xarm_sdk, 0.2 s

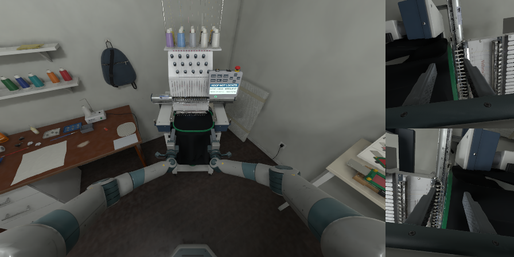R 817 -143 182, 100 0 0, 0 0 -100, 56. L 816 137 181, 100 0 0, 0 0 100, 56. Base. Head 0 43. Camera 140 0 869, 73 0 -68, 0 -100 0
right.set_servo_cartesian([816.6, -143.5, 181.7, -90.0, 0.1, -89.9])
right.set_gripper_position(370)
left.set_servo_cartesian([816.1, 136.6, 181.3, 90.0, 0.0, 90.1])
left.set_gripper_position(374)
base.move(0.0, 0.0, 0.0)
head.move(-0.1, 43.0)

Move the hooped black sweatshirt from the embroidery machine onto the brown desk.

right.set_servo_cartesian([830.6, -146.0, 180.0, -90.0, 0.1, -89.6])
left.set_servo_cartesian([830.6, 135.5, 180.6, 90.0, 0.0, 90.4])
base.move(-0.1, 0.0, 0.0)
